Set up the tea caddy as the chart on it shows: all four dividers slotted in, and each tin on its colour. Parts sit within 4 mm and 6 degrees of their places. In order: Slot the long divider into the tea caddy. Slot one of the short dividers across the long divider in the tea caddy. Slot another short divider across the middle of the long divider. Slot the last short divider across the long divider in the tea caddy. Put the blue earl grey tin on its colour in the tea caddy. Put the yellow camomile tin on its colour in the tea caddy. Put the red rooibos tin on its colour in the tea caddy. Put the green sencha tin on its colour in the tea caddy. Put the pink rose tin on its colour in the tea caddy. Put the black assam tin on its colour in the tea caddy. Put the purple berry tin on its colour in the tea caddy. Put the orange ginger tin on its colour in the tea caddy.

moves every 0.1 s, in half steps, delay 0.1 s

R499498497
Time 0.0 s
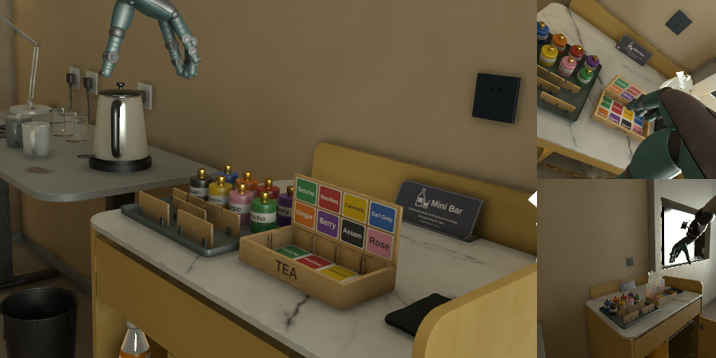C515 R459522483500600500583500555096t515488623i521606624m504606625r487607622l472604602e370427428

B504499502
B516495508
B531491517
R508504502 B544488524
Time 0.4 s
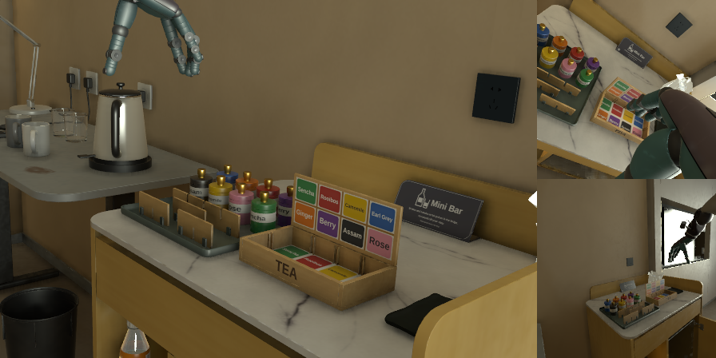C515 R462522487500600500582499557096t515488623i521606624m504606625r487607622l472604602e375427431

B552486527
B554485528
B550486526
B541488522
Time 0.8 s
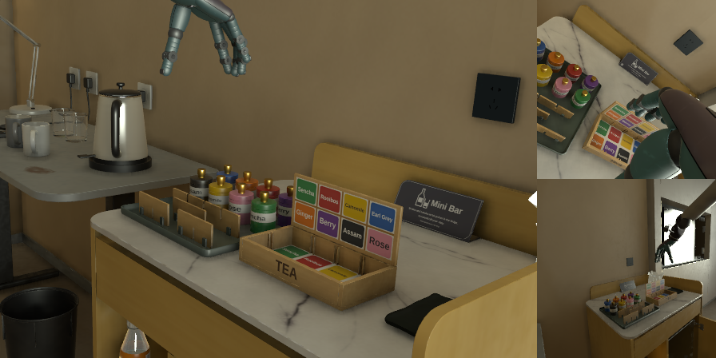C515 R480523505500600500577500564096t515488623i521606624m504606625r487607622l472604602e397427441

B529492516
B513496508
hold
hold
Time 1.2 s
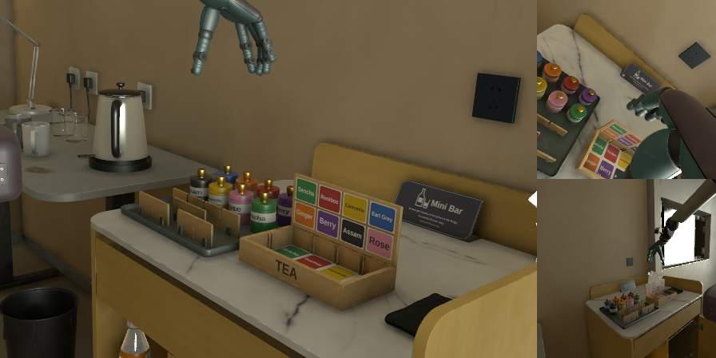C515 R486523511500600500575500566096t515488623i521606624m504606625r487607622l472604602e404427445

hold
hold
hold
hold
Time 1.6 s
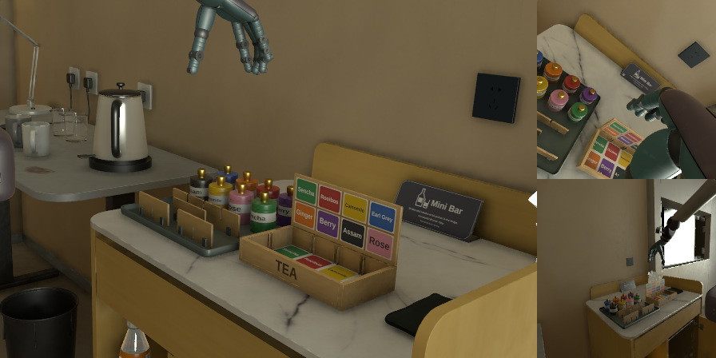C515 R485522510500600500575500566096t515488623i521606624m504606625r487607622l472604602e404427444

hold
hold
hold
Ri501500500m501500500r500484501l500495502
Ri502500500r500456492l502471507
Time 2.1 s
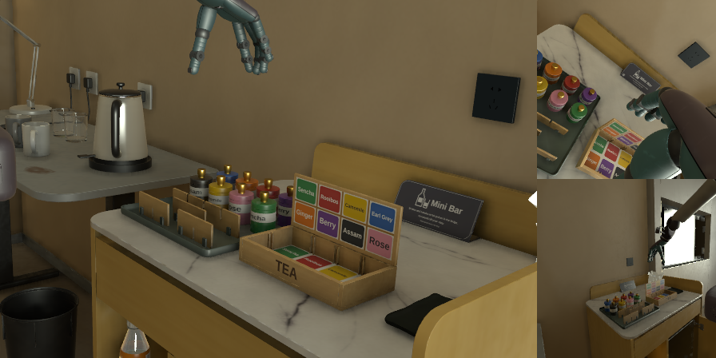C515 R485522510500600500575500566096t515488623i521606624m504606625r487603622l472603603e404427444

Ri502500500m502500500r502438465l506442491
Rr503452448l507442463
Rr502478458l505467455
Rr501497480l501493467
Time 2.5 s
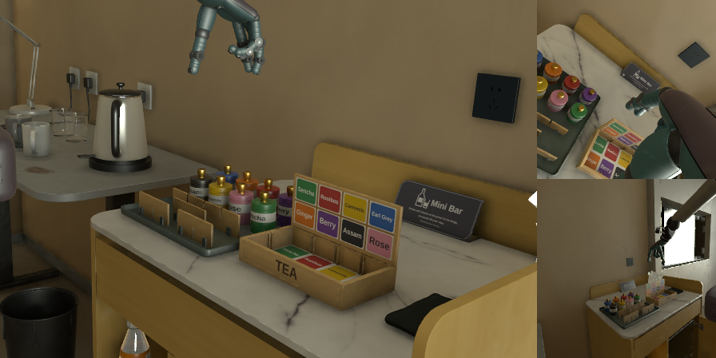C515 R485522510500600500575500566096t515488623i523606624m506606625r490540580l479540582e404427444

Rr500500495l500500489
R498500499t500503501i501496501m500496500r500501495l500500495
R497514508t500512501i500485501m500488500
R495532523m500488500
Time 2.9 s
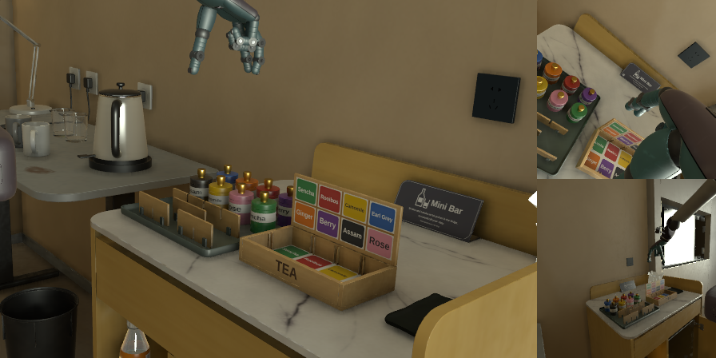C515 R485523511500600500575500566094t515492624i524599626m506602625r490540567l478539560e404428444

R493558543t500513500i500489500m500488500
R489582560t500511500i500489500m500488500
R487594571t500513500i500488500m500488500
R483598573t500514500i500489500m500488500
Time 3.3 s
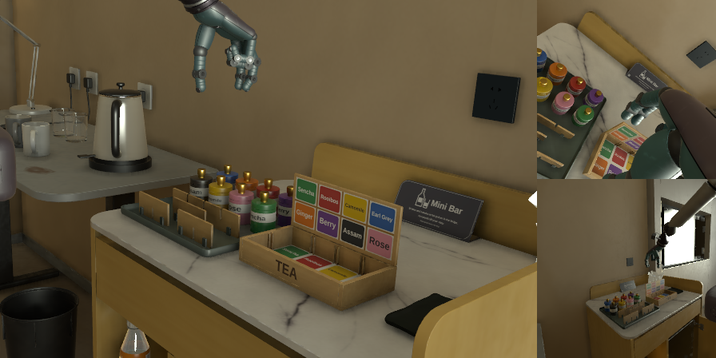C515 R484534519500600500575500566061t515508624i523583626m506585625r490540566l478539560e416429447

R483596573t500511500i500490500m500488500
R482594572t500509500i500495500m500495500
R484594571t500502500i500496500m500495500
R483596573t500502500m500497500
